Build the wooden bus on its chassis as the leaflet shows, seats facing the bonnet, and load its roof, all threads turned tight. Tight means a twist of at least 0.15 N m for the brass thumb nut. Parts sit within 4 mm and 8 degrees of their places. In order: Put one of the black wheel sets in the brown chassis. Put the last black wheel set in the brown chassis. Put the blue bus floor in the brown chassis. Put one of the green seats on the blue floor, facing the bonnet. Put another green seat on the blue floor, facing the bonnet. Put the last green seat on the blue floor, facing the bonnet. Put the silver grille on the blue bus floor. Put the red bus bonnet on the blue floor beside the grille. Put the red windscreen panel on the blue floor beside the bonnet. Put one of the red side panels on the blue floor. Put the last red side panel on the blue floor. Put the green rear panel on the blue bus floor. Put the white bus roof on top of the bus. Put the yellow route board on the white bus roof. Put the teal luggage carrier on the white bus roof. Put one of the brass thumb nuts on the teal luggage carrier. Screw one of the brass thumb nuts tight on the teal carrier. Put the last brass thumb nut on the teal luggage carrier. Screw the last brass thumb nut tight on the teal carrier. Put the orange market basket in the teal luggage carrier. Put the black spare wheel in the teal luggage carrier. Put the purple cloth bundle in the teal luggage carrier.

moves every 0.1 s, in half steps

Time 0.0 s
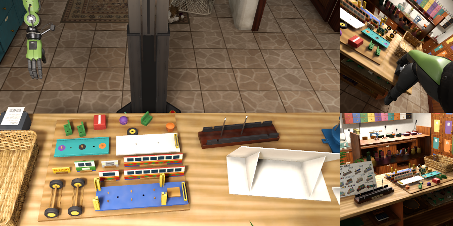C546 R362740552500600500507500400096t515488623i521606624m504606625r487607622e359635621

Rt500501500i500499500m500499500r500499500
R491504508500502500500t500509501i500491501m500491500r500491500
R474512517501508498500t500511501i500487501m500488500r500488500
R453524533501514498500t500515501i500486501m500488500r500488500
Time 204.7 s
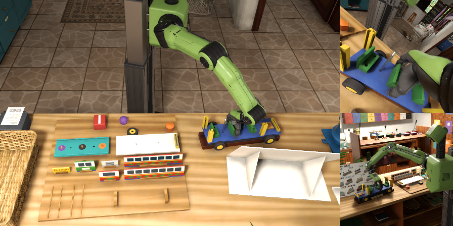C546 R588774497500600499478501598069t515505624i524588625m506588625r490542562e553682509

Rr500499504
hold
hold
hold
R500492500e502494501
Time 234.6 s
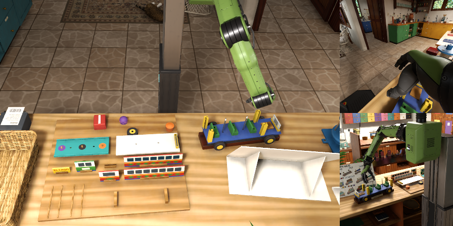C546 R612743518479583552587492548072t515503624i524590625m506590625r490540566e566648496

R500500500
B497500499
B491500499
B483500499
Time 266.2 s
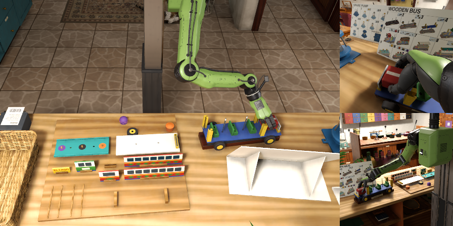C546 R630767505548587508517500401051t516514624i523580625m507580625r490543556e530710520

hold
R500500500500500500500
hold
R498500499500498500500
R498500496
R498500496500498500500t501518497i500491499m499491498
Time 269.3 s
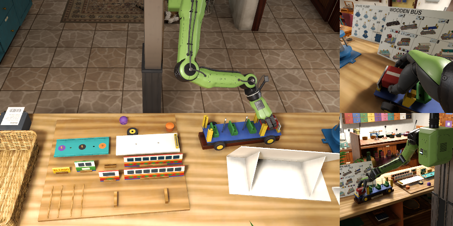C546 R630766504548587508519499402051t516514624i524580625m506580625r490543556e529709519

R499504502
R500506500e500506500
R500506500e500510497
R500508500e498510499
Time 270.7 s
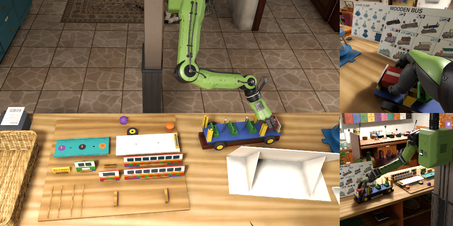C546 R630768504548587508519499402051t516514624i524580625m506580625r490543556e530711519

R499488502e500486500
R500492500
hold
hold
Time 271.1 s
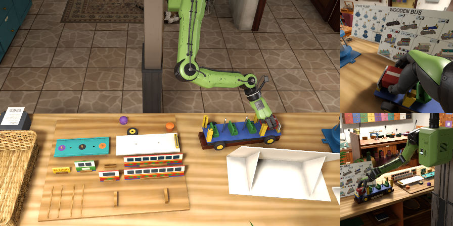C546 R630767504548587508519499402051t516514624i524580625m506580625r490543556e530709519

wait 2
R499500502
R499504502
R500506500e500508500
R500508500e500510497
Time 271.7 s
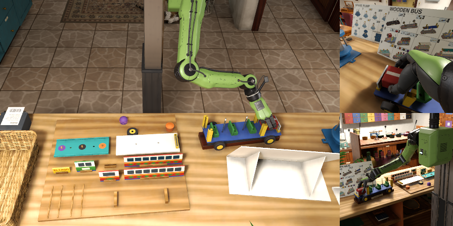C546 R630767504548587508519499402051t516514624i524580625m506580625r490543556e530710519

R500508500e500510497
R500508500e500510500
R499508502e500510500
R499510502e500510500
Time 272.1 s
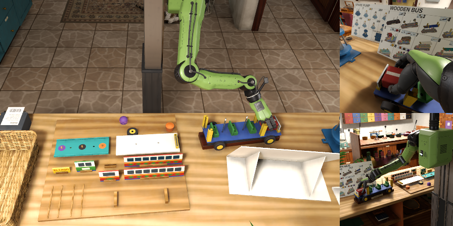C546 R630769504548587508519499402051t516514624i524580625m506580625r490543556e530712519

R498510499e498508499
R500498500e500496500
hold
R500498500501500498500
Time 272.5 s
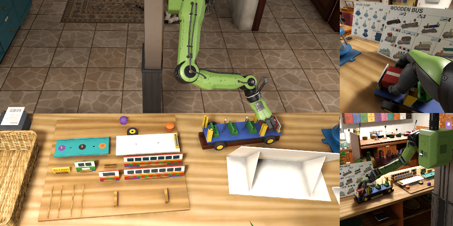C546 R630769505547588508519498402051t515514624i524580625m506580625r490543556e530712519

hold
hold
R500496500
R498488499e498488499
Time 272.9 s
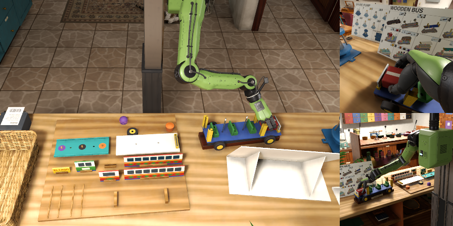C546 R630769504547588508519498402051t515514624i524580625m506580625r490543556e530712519

R500482500e500482500
R500484500e500484500
hold
hold
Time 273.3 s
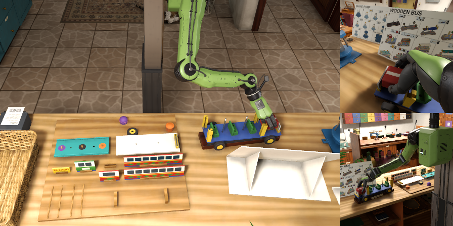C546 R630766504548587508519499402051t515514624i524580625m506580625r490543556e530709519

hold
R498502499501502498500
R496506499504502495500
hold
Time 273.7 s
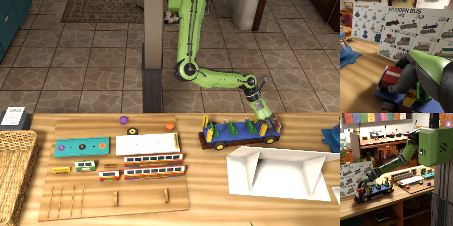C546 R630767504549586509518500402051t515514624i524580625m506580625r490543556e529709519

hold
R500500500
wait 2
R500502500
hold
R499506502
R499508502e500508500
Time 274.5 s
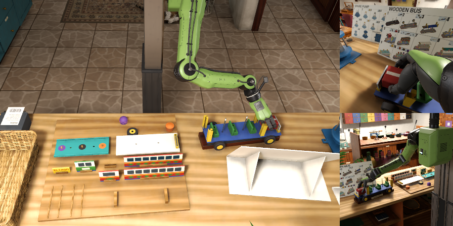C546 R630767504549586509518500402051t515514624i524580625m506580625r490543556e529709519

R499510502e500512500
R497510500e498512499
R498510499e500508500
R500498500500500500500e500498500
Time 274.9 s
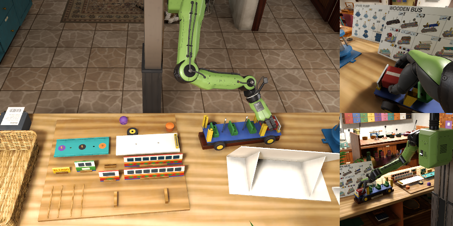C546 R630769504549587509519499402051t515514624i524580625m507580625r490543556e529711519

hold
hold
hold
hold
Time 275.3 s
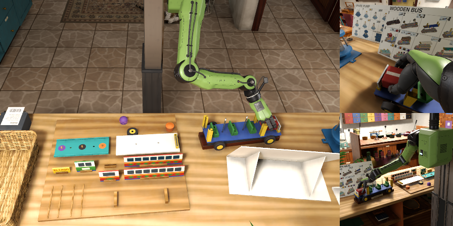C546 R630768504549587509519499402051t515514624i524580625m506580625r490543556e529711519

hold
R498494499e500492500
R498488499e500486500
R498488499e500486500
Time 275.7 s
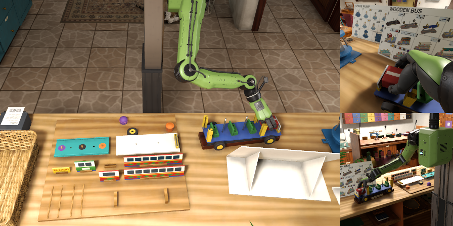C546 R630767504549587509519499402051t515514624i524580625m506580625r490543556e529709519

hold
hold
hold
R502500501501500498500
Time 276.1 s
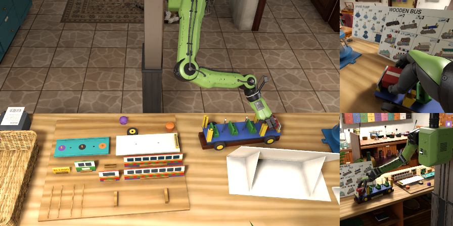C546 R630767504549587509519500402051t515514624i524580625m506580625r490543556e529709519

R500502503501502498500
hold
hold
hold
R500496500
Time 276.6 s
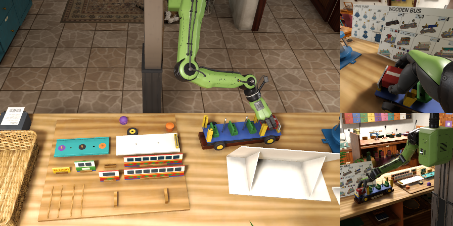C546 R630767504550586509518500402051t515514624i524580625m506580625r490543556e529709519

R500482500e500482500
R499466502e498466499
R499456502e498458499
R500462500e500460500
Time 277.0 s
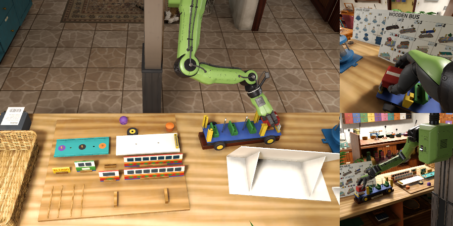C546 R630760504550586509518500402051t515514624i524580625m506580625r490543556e529703519

R500474500e500470503
Re499488504
hold
hold
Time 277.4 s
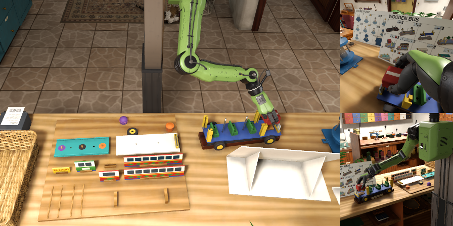C546 R630758504550586509518500402051t515514624i524580625m506580625r490543556e529700519

hold
hold
R503516497499500507500
R504534495498500514500
R506542500498500517500
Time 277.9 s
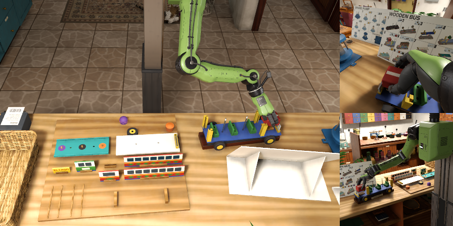C546 R630760504547588509518500402051t515514624i524580625m506580625r490543556e531703522

R506538502500500516500
R505524504499500510500
hold
hold
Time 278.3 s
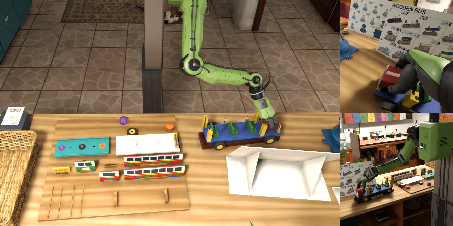C546 R631767504539592508518501402051t515514624i524580625m506580625r490543556e535707526

hold
R497496500
R497494500
hold
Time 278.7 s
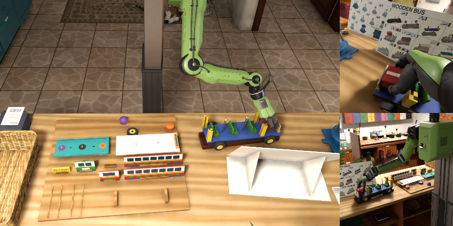C546 R631766504539592508518501402051t515514624i524580625m506580625r490543556e534706526

hold
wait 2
R500502500
R499504502
R499504502
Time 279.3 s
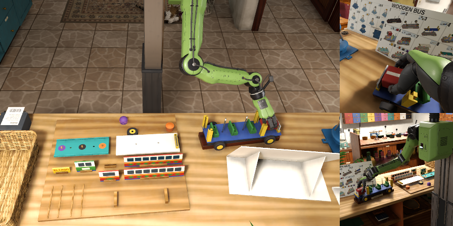C546 R630767504539592508518501402051t515514624i524580625m506580625r490543556e534707526

R499506502e500508500
R500508500e500512500
R502508501e502512501
R500508500e502508501
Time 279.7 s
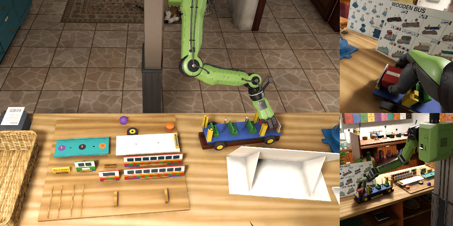C546 R630768504539592508518501402051t516514624i524580625m506580625r490543556e534708526

R500508500e502508501
R499508502e500508500
R499506502e500508500
R500506500
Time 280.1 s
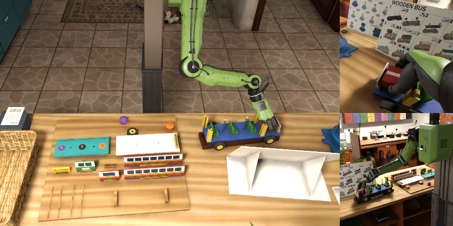C546 R630770504539592508518501402051t516514624i524580625m506580625r490543556e534710526

Ri500492500m499492499
hold
hold
R499504504
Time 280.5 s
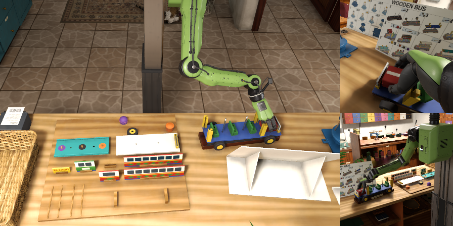C546 R630770504539592508518501402051t516514624i524580626m506580625r490543556e534710526

R499506507502500501500
hold
hold
hold
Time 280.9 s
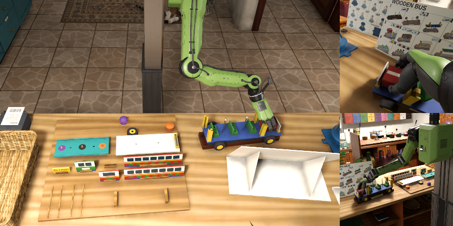C546 R630770505538592508518501402051t516515624i524580626m506581626r490543556e534710526

R499500504
R499498504
hold
R500498503
